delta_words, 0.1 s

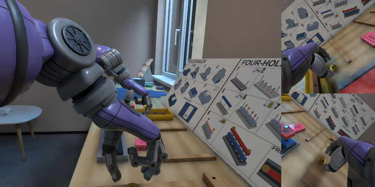R -8 191 276, 0 100 0, 97 0 26, 37, tips 15 21 124, 24 73 126, 7 73 125, -10 40 66. L -6 200 648, 0 100 0, -100 0 -6, 37, tips 14 -20 125, 24 -73 125, 6 -73 125, -10 -41 66. Base. Camera 247, 1 19 98, 100 -4 0

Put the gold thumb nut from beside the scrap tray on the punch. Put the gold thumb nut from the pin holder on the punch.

R left 1 down 1 tipaway 0 open 1t500500500r500500500 L right 0 open 1t500500500i500501500r500500499 B500500500
